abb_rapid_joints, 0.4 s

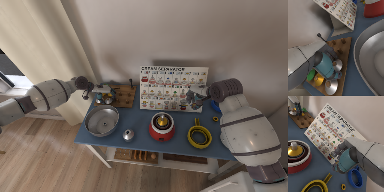R joints 12 48 11 111 52 -73 0, 586 -497 187, 0 0 -100, 99 16 -1, 26, tips 21 35 153, 34 82 154, 9 81 154. L joints 77 25 -87 62 98 -39 -42, 808 31 31, 1 -2 -100, -42 91 -2, 51, tips 21 -22 153, 33 -93 155, 9 -93 155. Torso joints 541. Base. Camera 147 -222 810, 65 -1 -76, -8 -99 -6
T_ROB_R: MoveAbsJ [11.6,48.0,11.0,110.5,51.7,-73.4,-0.4], vmax, fine, tool0;
T_ROB_R: g_MoveTo 26.5;
T_ROB_R: Set_thumb [21.0,34.6,153.3];
T_ROB_R: Set_index [33.6,81.5,154.3];
T_ROB_R: Set_middle [8.5,81.4,154.5];
T_ROB_L: MoveAbsJ [77.2,25.2,-87.5,61.9,98.2,-39.2,-41.8], vmax, fine, tool0;
T_ROB_L: g_MoveTo 50.9;
T_ROB_L: Set_thumb [21.4,-21.7,153.2];
T_ROB_L: Set_index [33.5,-92.6,154.8];
T_ROB_L: Set_middle [8.7,-93.4,154.8];
Set_torso [541.3];
Set_base [0.0,0.0,0.0];

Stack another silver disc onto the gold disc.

T_ROB_R: g_MoveTo 26.6;
T_ROB_R: Set_thumb [21.2,34.3,152.6];
T_ROB_R: Set_index [33.4,82.2,154.3];
T_ROB_R: Set_middle [8.5,82.0,154.7];
T_ROB_L: MoveAbsJ [77.7,25.7,-87.5,62.9,97.8,-39.5,-40.9], vmax, fine, tool0;
T_ROB_L: g_MoveTo 35.1;
T_ROB_L: Set_thumb [21.4,-24.7,152.2];
T_ROB_L: Set_index [33.5,-90.5,154.3];
T_ROB_L: Set_middle [8.7,-91.4,154.3];
